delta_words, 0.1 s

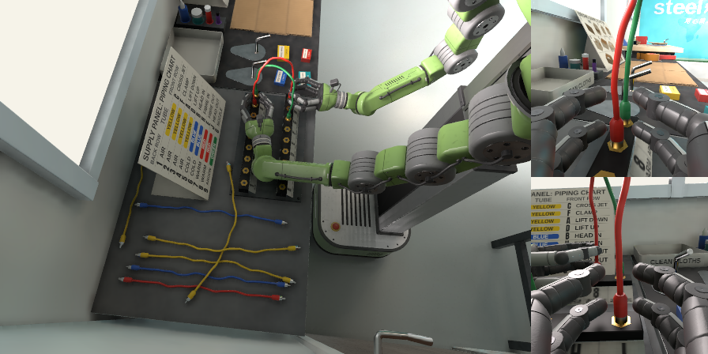R 121 901 693, -99 -7 11, 11 1 99, 24, tips 19 -20 147, 18 20 147, -18 20 147, -18 -20 147. L -8 899 660, -13 -3 99, 99 0 13, 23, tips 18 19 147, 18 -20 146, -18 -20 147, -18 20 147. Base. Camera 1776, 3 92 39, 100 -3 0

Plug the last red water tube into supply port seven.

R right 16 down 1 near 4 tipaway 0 close 1t500500500i500499500m500499500r500500500 L right 1 near 16 cw 1 close 1t500500501i500501500m500501500r500499500 B500500500
